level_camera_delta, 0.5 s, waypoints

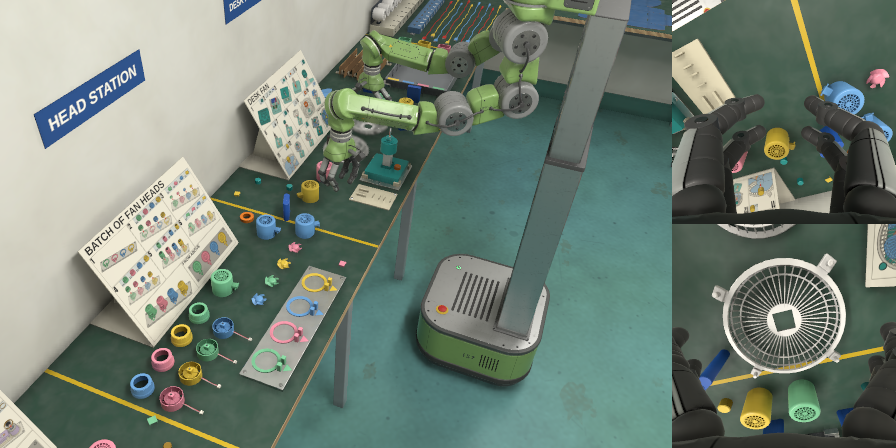R 153 1119 2018, 0 100 0, -81 0 58, 126, tips 18 -95 132, 18 96 133, -18 96 133, -18 -96 133. L 37 1048 1456, -1 100 0, -72 -1 -69, 39, tips 19 28 146, 18 -28 146, -18 -28 146, -18 28 146. Base. Camera 1197, 2 64 77, 100 -3 0

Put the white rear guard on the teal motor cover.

R500511501500500499500t500500500i500500500m500501499r500499500 L500500500500500500501t500500500i500500500m500499500r500500500
